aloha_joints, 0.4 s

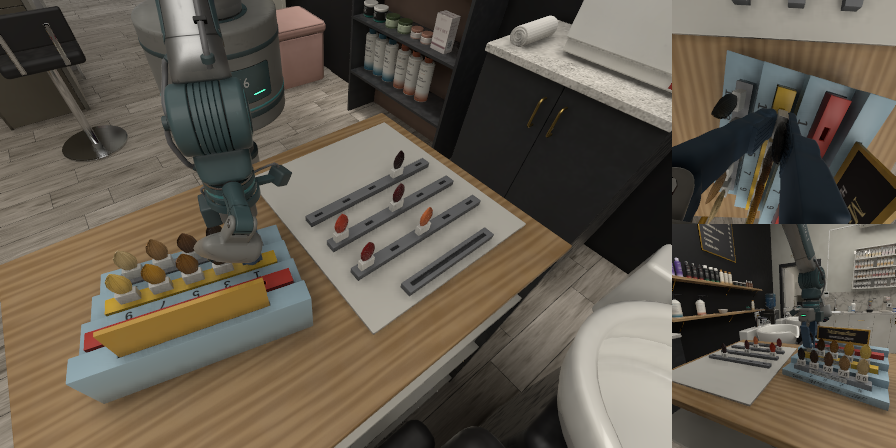R joints 21 57 85 -1 38 85, 616 -224 98, -1 0 -100, 97 -26 -1, 11. Torso joints 382. Base. Camera 954 -311 551, -52 40 -76, 59 80 2
[0.362, 0.989, 1.483, -0.010, 0.670, 1.475, 0.12, 0.382, 0.000, 0.000, 0.000]

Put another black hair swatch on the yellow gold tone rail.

[0.363, 1.007, 1.482, -0.010, 0.654, 1.475, 0.09, 0.382, 0.000, 0.000, 0.000]
